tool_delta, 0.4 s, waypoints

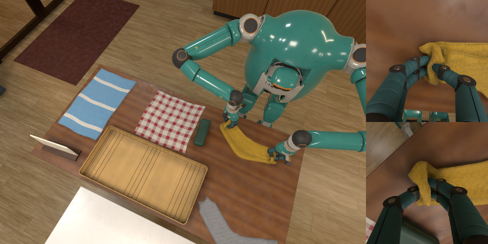R 248 1057 512, 6 100 -6, 54 -9 -84, 1, tips 0 -11 146, 12 6 147, -12 6 147. L 468 1060 331, -8 100 0, -97 -8 21, 2, tips 0 16 145, 12 -3 147, -12 -2 146. Base. Camera 1878, 0 90 44, 100 0 0

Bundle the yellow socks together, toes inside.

R495514457500500500499t500531481i500476487m500476487 L500499500489490507498t500473486i500523487m500518490 B500500500
